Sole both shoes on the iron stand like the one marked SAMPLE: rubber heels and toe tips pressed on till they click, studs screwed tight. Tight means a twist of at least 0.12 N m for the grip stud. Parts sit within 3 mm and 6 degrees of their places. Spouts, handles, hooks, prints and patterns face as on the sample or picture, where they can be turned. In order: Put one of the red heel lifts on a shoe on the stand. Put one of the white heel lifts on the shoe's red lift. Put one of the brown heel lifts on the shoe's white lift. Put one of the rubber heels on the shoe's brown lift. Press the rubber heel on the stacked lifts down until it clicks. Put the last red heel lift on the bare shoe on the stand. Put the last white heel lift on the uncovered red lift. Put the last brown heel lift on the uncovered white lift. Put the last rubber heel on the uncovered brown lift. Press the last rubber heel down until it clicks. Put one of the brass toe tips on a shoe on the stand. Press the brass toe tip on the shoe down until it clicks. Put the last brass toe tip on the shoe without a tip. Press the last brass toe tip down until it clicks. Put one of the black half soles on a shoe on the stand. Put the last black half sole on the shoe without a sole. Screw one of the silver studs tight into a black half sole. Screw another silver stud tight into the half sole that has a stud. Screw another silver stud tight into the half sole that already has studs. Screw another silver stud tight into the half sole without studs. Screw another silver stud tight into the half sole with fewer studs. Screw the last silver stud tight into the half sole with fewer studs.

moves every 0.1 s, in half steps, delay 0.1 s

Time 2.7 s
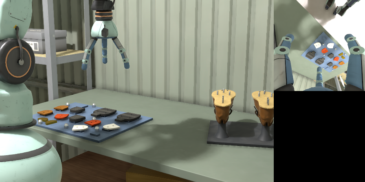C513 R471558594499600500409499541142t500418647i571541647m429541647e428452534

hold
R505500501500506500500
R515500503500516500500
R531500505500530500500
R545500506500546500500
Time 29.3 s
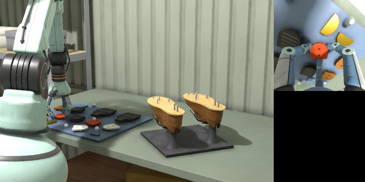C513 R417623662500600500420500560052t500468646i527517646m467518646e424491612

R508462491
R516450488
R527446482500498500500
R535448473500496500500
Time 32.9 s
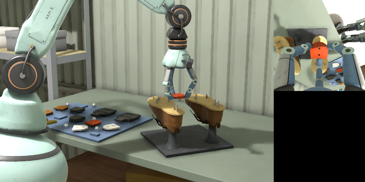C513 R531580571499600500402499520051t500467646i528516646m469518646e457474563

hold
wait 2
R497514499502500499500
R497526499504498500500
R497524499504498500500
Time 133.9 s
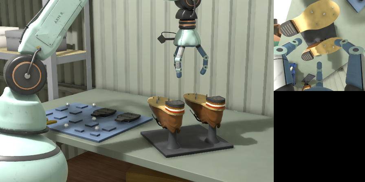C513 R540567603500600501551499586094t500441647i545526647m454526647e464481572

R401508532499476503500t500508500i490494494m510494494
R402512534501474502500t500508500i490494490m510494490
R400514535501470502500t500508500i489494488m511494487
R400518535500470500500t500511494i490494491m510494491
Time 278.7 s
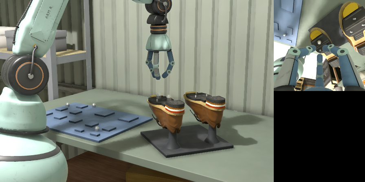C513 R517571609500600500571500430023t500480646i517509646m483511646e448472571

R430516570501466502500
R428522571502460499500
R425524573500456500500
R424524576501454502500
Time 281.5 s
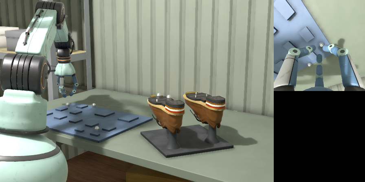C513 R414614712500600499519501598024t500480646i517510646m483510646e419518632

hold
hold
R502500499
hold
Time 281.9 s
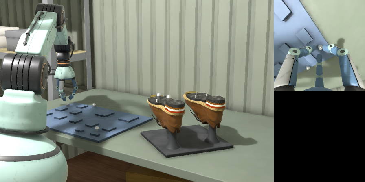C513 R414616712500600500519500598024t500480646i517510646m483510646e419520632

R500500500
hold
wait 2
R503512505500498500500
R505522509500496500500
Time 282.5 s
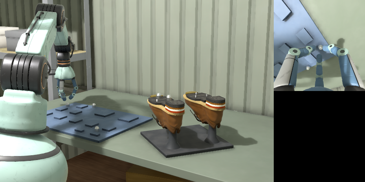C513 R414616712499600500519500598024t500480646i517510646m483510646e419520632

R504530507
R503530505
R501524502
R501516502
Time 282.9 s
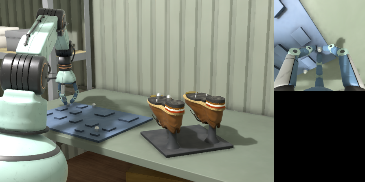C513 R415622713499600500517500599024t500480646i517510646m483510646e419525634

R500510500
hold
hold
hold
Rt500504500i496498500m504498500
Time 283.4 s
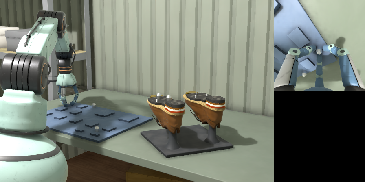C513 R415625714499600500517500599024t500480646i517510646m483510646e419526635

hold
Rt500505500
Rt500505500i496498500m504498500
Rt500499500i496498500m499500500
Rt500502499i496498498m504498498
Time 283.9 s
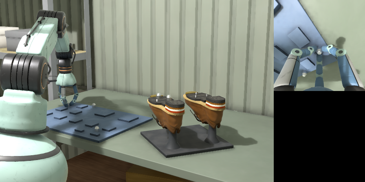C513 R415625714499600500517500598016t500485647i514508647m486508647e419526635

Rt500505497i493495496m508495496
Rt500508496i492495495m510495495
R500496500t500506497i494497496m507496496
R500484500
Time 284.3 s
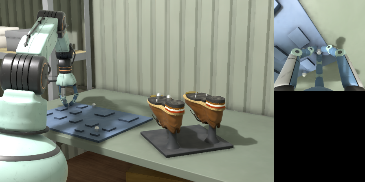C513 R415625714499600500517500598014t500485646i512507646m487508646e419526635

R502468496500498500500i494497497
R507450492
R513438486500494500500
R521436476500488500500
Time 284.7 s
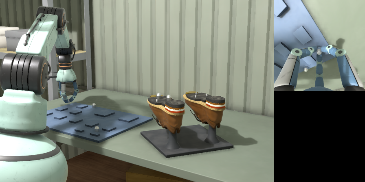C513 R416618713499600500516500599014t500485646i512507646m487508646e420521633

R529442467500484500500m507495497
R537446460500482500500i493496497
R542452453500478500500t500506497i492496496m507494496
R547460445497476499500t500507497i492495496m508494496
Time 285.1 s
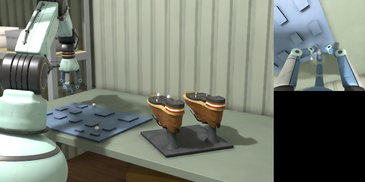C513 R422605706499600501505499600014t500485646i512507646m487508646e423508626

R555466436497472499500
R561470430499468498500t500508496i491495495m509494495
R565472425499466498500
R564474426497464499500
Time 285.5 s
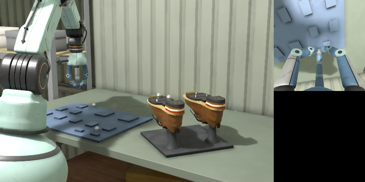C513 R433597692500600501484499599013t500485646i512507646m487508646e429494615

R561476430498464501500
R561476433498464501500
R561476433499462498500
R559476434499462498500
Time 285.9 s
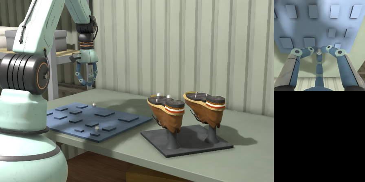C513 R447592676499600501457499590013t500485646i512507646m487508646e434484603

R556476433497462499500
R555476436497462499500
R555478436499464498500
R557478435499464498500
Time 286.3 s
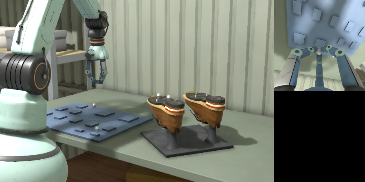C513 R460586661499600501433499574013t500485646i512507646m487508646e437478591

R557476435499462498500
R557478435497462499500
R559478434497462499500
R558480432499464498500
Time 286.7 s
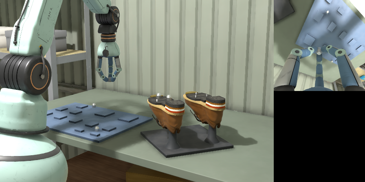C513 R472581647499600501415499552013t500485646i512507646m487508646e438473582

R560482428499462498500
R564484426497462499500
R565488425497464499500
R570490421499464498500i492495496m509493495
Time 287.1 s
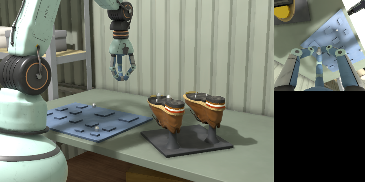C513 R485577631499600501404499526013t500485646i512507646m487508646e438470574

R569494419499466498500
R570496418497466499500
R570502421497470499500
R570506421499474498500
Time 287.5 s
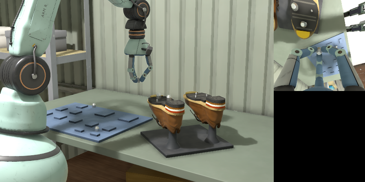C513 R501576613499600501400499500013t500485646i512507646m487507646e440470570

R562512427499480498500
R548518443497486499500
R533520465
R516516484
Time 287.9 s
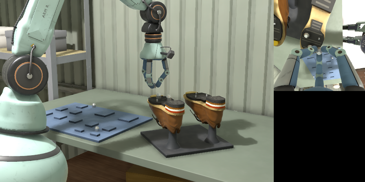C513 R514578598499600500401499485013t500485646i512507646m487507646e446471568

R504510495
R500506500
hold
R500500500
